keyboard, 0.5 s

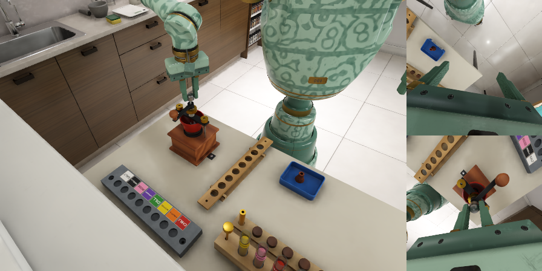R -56 428 618, 0 100 0, -93 0 -37, 23. L 519 347 492, 1 100 0, 99 -1 -13, 110. Base. Camera 654, -3 70 72, 100 4 0

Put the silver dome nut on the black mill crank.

R> a1 f12 x23
